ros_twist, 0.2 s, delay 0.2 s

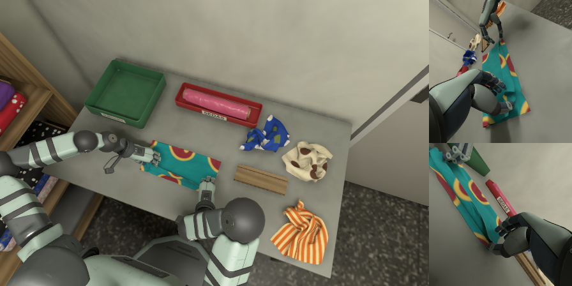R 428 -65 29, 35 8 -93, 90 24 36, 27, tips 13 19 105, 18 59 105, 3 60 105, -11 60 102. L 444 175 32, 1 0 -100, -31 95 -1, 32, tips 13 -17 104, 18 -62 105, 3 -62 105, -11 -62 103. Base. Camera 220 -182 957, 39 15 -91, 34 -94 -1

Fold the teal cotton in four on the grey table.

right_twist: {linear: {x: 0.013, y: -0.014, z: 0.070}, angular: {x: -0.09, y: 0.19, z: 0.51}}
right_gripper: {position: 0.034}
right_thumb: {thumb_x: 0.000, thumb_y: -0.008, thumb_z: 0.000}
right_index: {index_x: 0.000, index_y: 0.010, index_z: 0.000}
right_middle: {middle_x: 0.000, middle_y: 0.009, middle_z: 0.000}
right_ring: {ring_x: 0.000, ring_y: 0.009, ring_z: 0.000}
left_twist: {linear: {x: 0.005, y: 0.039, z: 0.068}, angular: {x: -0.10, y: -0.02, z: -0.05}}
left_gripper: {position: 0.040}
left_thumb: {thumb_x: 0.000, thumb_y: 0.010, thumb_z: 0.000}
left_index: {index_x: 0.000, index_y: -0.011, index_z: 0.000}
left_middle: {middle_x: 0.000, middle_y: -0.011, middle_z: 0.000}
left_ring: {ring_x: 0.000, ring_y: -0.011, ring_z: 0.000}
cmd_vel: {linear: {x: 0.000, y: 0.000}, angular: {z: 0.00}}
